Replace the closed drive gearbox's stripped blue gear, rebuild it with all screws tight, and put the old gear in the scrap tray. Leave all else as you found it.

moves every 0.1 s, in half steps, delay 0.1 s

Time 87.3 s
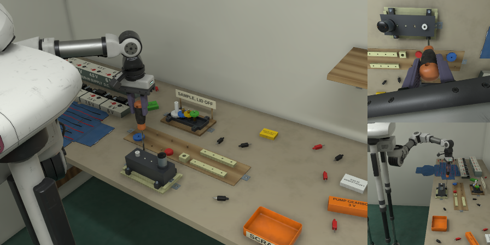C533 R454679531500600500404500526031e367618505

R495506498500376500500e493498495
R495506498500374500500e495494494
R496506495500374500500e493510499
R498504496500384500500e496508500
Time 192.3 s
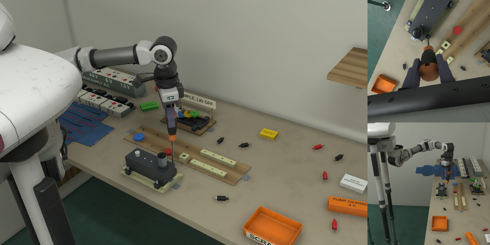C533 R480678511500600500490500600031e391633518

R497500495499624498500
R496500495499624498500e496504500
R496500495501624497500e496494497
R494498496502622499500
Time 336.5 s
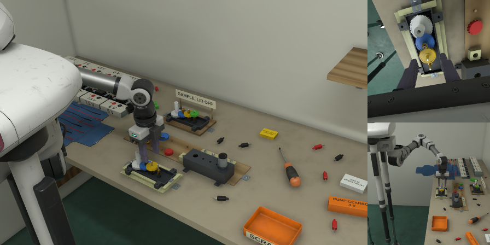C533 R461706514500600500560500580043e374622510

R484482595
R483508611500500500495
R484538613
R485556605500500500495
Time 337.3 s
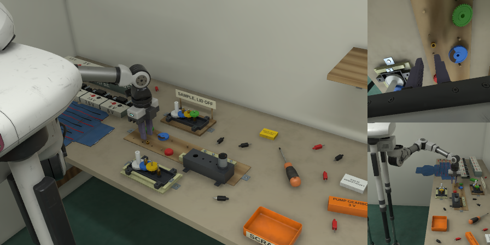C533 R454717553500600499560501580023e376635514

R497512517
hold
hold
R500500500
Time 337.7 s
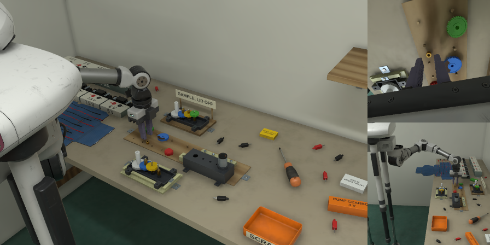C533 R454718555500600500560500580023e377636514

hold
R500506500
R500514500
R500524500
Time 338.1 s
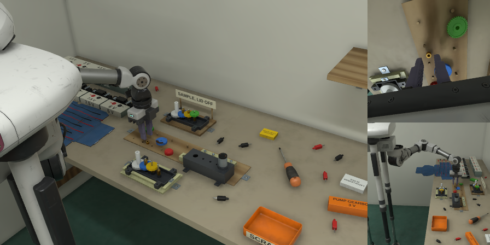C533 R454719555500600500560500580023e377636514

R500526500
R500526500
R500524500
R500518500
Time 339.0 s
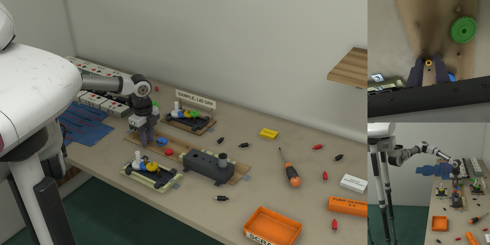C533 R454726555500600500560500580023e377640515

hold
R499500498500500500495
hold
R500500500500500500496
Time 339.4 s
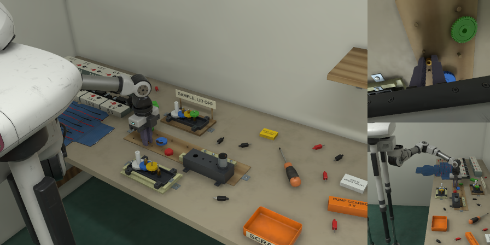C533 R454726555500600500560500580013e377640515

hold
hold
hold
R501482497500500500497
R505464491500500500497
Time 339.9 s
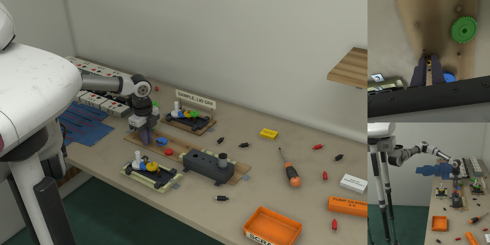C533 R454726555500600500560500580011e377640515

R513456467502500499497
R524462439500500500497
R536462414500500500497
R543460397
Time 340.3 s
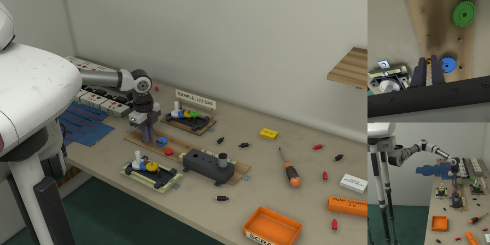C533 R457719549500600500560500580011e376635514

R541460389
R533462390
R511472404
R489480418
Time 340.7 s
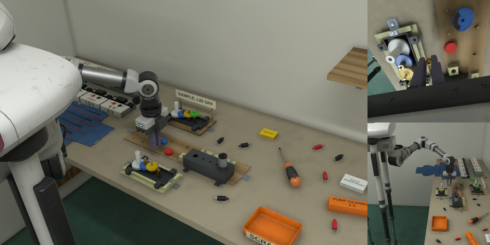C533 R465710526500600501560499580011e378627513

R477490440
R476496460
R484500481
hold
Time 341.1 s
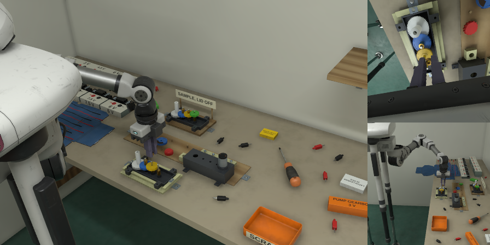C533 R461708512501600500560499580011e374623511

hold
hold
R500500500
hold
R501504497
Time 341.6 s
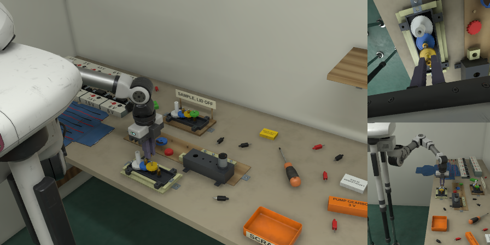C533 R461708512500600500560500580011e374623511

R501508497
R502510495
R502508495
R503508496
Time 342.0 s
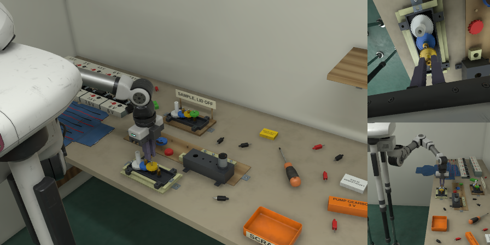C533 R461709511500600500560500580011e374624511

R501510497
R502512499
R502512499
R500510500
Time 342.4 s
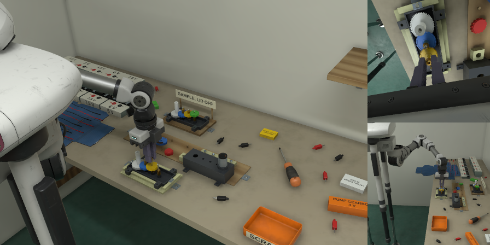C533 R462711511500600500560500580011e375625511

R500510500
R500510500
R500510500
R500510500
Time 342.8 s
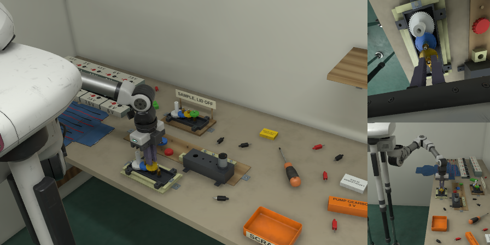C533 R462713511500600500560500580011e375626512

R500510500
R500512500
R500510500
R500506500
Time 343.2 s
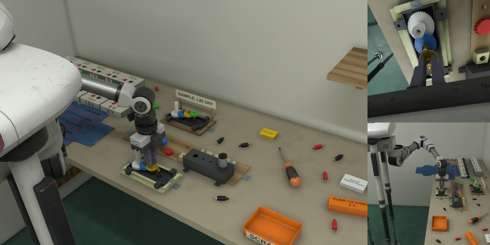C533 R462716511500600500560500580011e376627512

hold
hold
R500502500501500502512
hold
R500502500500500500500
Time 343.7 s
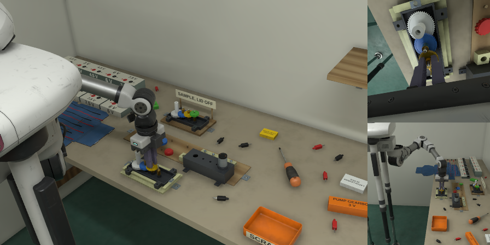C533 R462716511500600500560500580011e376627513

hold
hold
hold
R500494500
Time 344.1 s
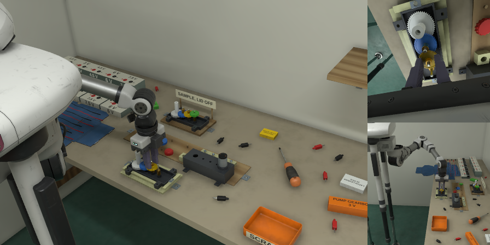C533 R462716511500600500560500580023e376627513

R499478503
R498462514500500500521
R496450533
R494452561
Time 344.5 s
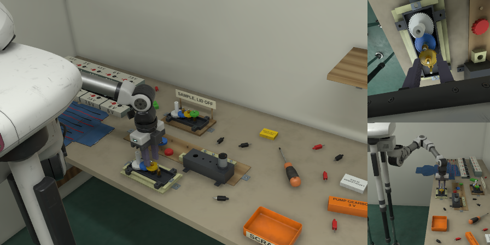C533 R462712512500600500560500580037e375625512

R490464585
R489486601
R488510608
R490528612
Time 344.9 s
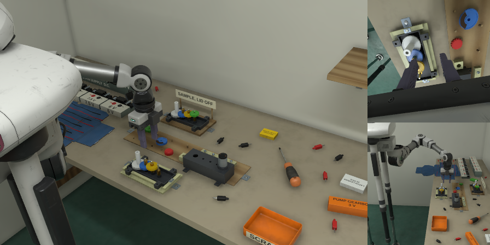C533 R459705531500600500560500580044e374625511

R490534612
R489536610
R487538611
R488536604
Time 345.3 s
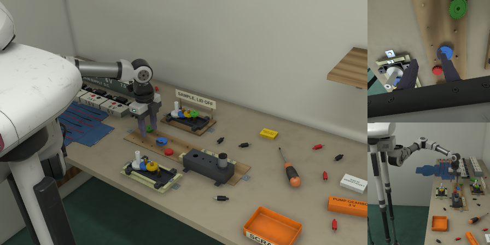C533 R457711551500600499560501580044e377631514

R492532593
R494526574
R496518551
R498512528
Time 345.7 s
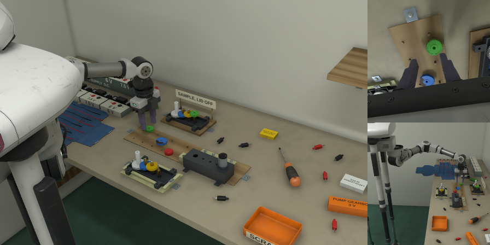C533 R455717571500600500560501580044e384639517

R499504512
hold
hold
hold
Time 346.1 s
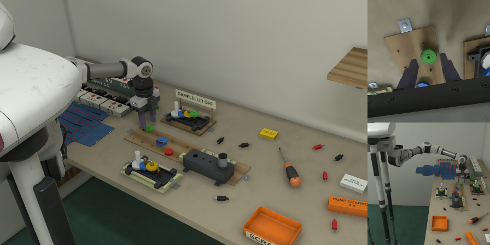C533 R454718574500600500560500580044e386640518

R500512500
R501526497
R501532497
R502528499
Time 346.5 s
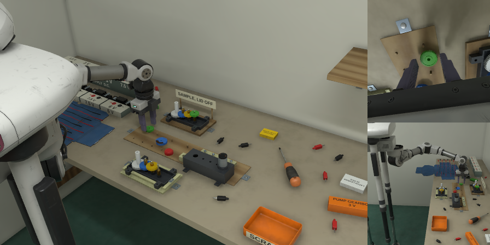C533 R454722574500600500560500580044e386641518

R500516500
hold
hold
R500500500499500498495
hold
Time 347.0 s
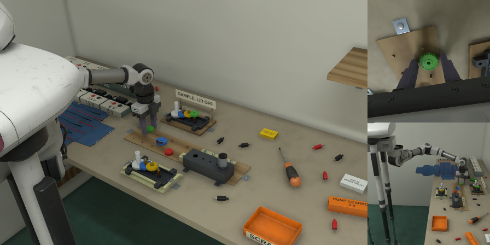C533 R454725574500600500560500580044e386643518

R500500500500500500500
R500500500
hold
R500500500500500500495
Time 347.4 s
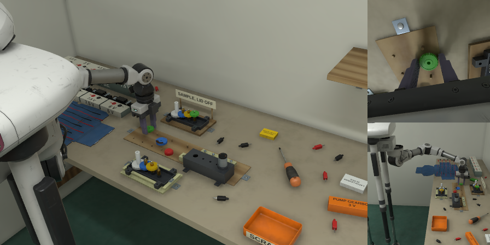C533 R454725574500600500560500580039e386643518

hold
R500500500500500500495
hold
hold
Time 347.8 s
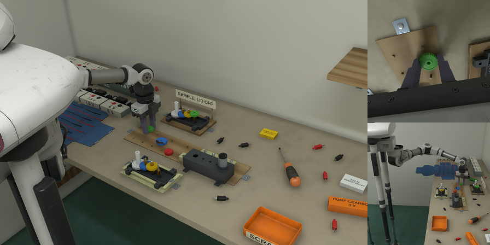C533 R454725574500600500560500580032e386643518

hold
R500500500500500500495
hold
R500500500500500500504
hold
R500498500
R499486498
R501470493
R503464474
R508464452
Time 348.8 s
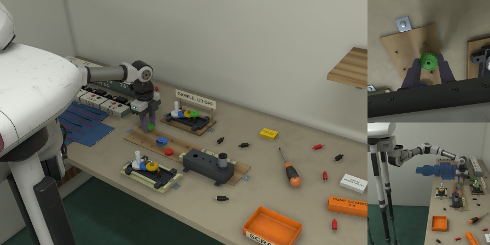C533 R455721573500600500560500580032e386642518

R511468426
R513468404
R514468393
R517466389
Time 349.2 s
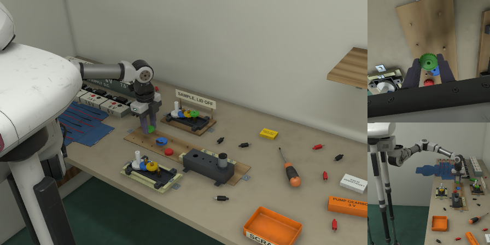C533 R457714556500600501560499580032e380635515

R517466389
R516470387
R517476385
R516482387498500501500
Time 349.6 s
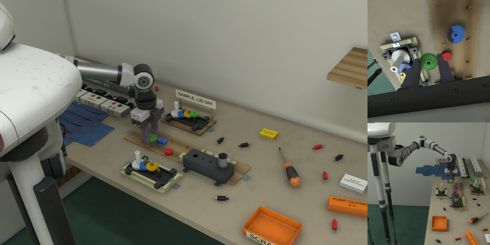C533 R461707533500600501560499580032e375627512

R514492397
R513500412
R510504435
R508502458
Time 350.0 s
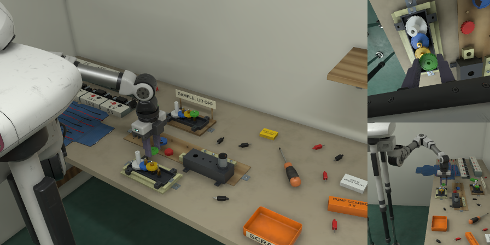C533 R464706512500600500560500580032e376622511

R504500480
R501500493
hold
hold
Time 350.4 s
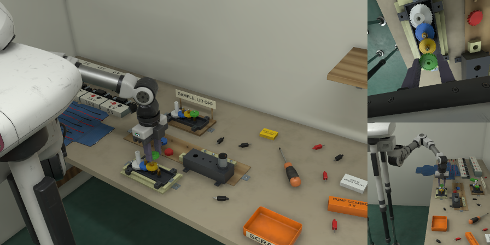C533 R465706508500600500560500580032e378622512

hold
R502502499
R505506497
R507508496
R506508495
R506508495
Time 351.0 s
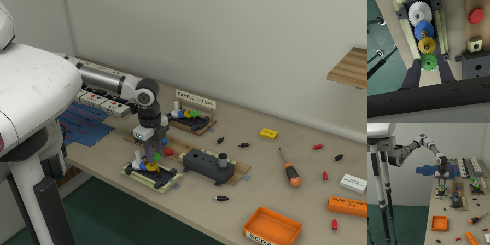C533 R466707508500600500560500580032e379622512

R506508495
R505508496
R504510498
R502510499
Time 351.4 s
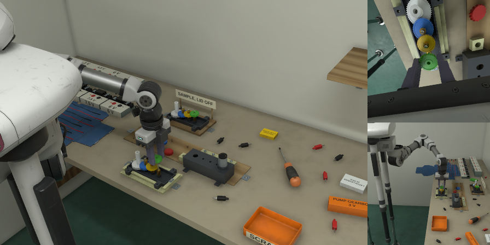C533 R467709507500600500560500580032e381624513

R502512499
R500512500
R500512500
R500510500
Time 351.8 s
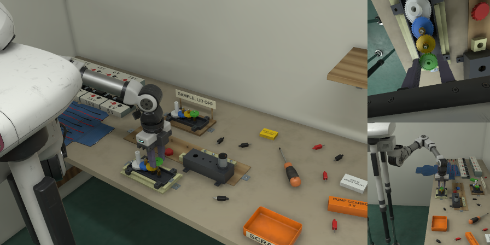C533 R467712507500600500560500580032e381625514

R500510500
R500510500
R500512500
R500512500
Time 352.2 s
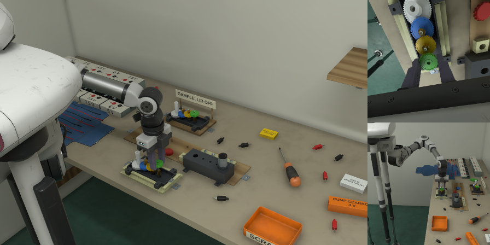C533 R467714507500600500560500580032e381626514

R500512500
R500512500
R498514501
R500500500500500500500
